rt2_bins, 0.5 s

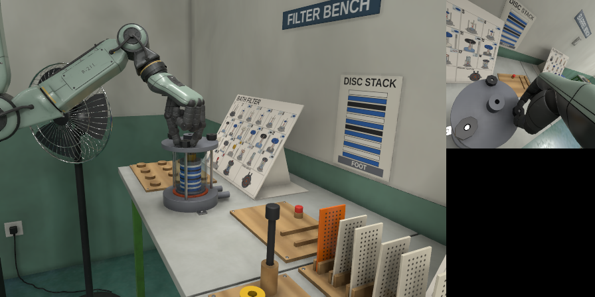R 458 152 183, 0 1 -100, 98 -21 0, 10, tips 15 36 148, 21 77 150, 8 54 76, -14 52 67. Base. Camera 657 -651 353, -13 97 -23, 99 13 1

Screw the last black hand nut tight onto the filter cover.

0 128 128 128 127 128 65 255 130 128 127 128 128 129 128 128 128 128 128 128 128 128 128
